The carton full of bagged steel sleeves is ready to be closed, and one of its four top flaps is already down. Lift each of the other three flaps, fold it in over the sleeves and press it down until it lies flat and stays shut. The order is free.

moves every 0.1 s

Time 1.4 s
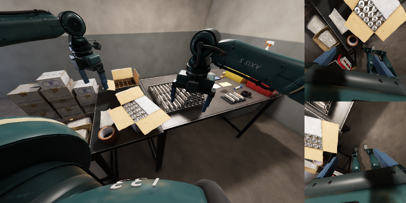C540 R535567322499600500590501456110e590530273 L439558345500600500590500455110e390510288

L500500500500500500460
L500507498501500497460
L501517495503500492460e483530492
L503524494505500488460e481532485
L504527493505500488460e485517479
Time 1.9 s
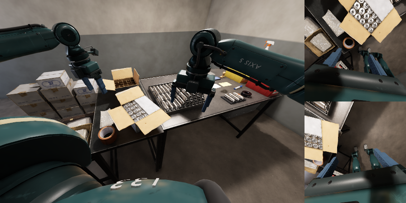C540 R535567322500600500590501456110e590530273 L440566343513599506589490455076e385519285

L504528492505500489460
L504533491505500488460
L503538490505500486460
L503541490505500485460
L503542491506500485460
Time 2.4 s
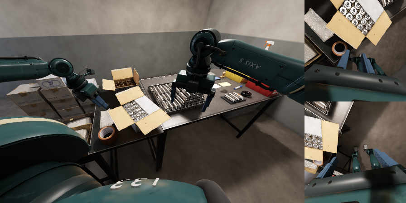C540 R535567322499600500590501456110e590530273 L442586339538591515584473453031e380518271

L503542492506500485464
L503542492506500484500
L503542493506500484500
L502542494507500485500
L502537495506500487500
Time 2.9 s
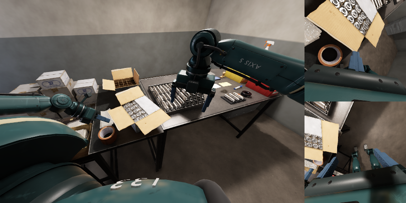C540 R535567322499600500590501456110e590530273 L443608335562574526574456449000e378525267

L501528497505500489500
L501517498503500493500
L500508499
hold
hold
